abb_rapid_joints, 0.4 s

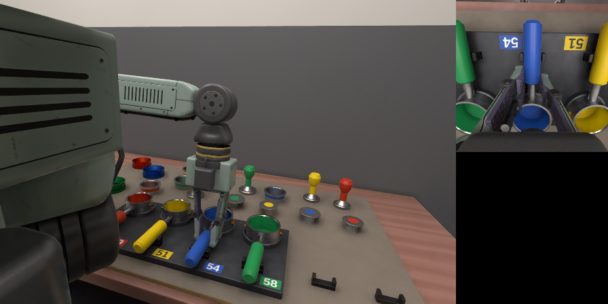R joints -60 107 73 142 61 88 -85, 472 -76 54, -10 0 -100, -2 100 0, 23. Torso joints 570. Base. Camera 78 -225 336, 92 27 -27, 30 -95 6
MoveAbsJ [-60.2,106.8,72.6,142.0,60.6,87.5,-84.7], vmax, fine, tool0;
g_MoveTo 22.7;
Set_torso [569.7];
Set_base [0.0,0.0,0.0];

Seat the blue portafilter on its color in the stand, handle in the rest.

MoveAbsJ [-60.1,106.8,72.7,142.0,60.7,87.4,-84.8], vmax, fine, tool0;
g_MoveTo 37.7;
Set_base [-0.1,0.0,0.0];
